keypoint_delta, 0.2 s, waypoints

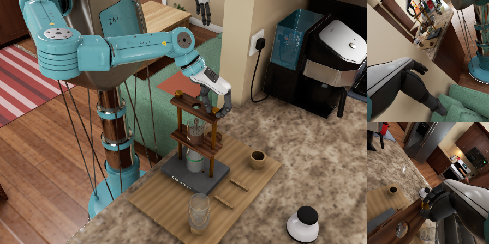R 84 611 746, 0 100 0, 92 0 -39, 15, tips 15 31 124, 21 63 125, 4 59 125. L 81 695 1531, 0 100 0, -26 0 97, 96, tips 15 12 123, 21 -106 124, 4 -106 125. Base. Camera 938, -1 66 75, 100 1 0

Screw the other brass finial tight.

R500500500515500496486500504t505527489i499480492m501493497 B500500500
